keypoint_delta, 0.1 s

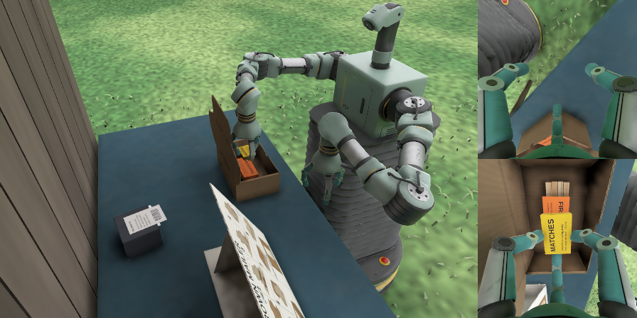R 6 732 995, 0 100 9, 98 2 -20, 42, tips 0 -32 146, 26 16 146, -22 11 145. L 247 766 835, 0 100 0, -2 0 -100, 99, tips 0 57 147, 50 -29 146, -50 -29 147. Base. Camera 853, -2 61 79, 100 3 0

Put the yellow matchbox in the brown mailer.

R500500502514501497485500503t501514496i489485494m502498499 L499499502500501504500501495t500501500i500500500m500500500
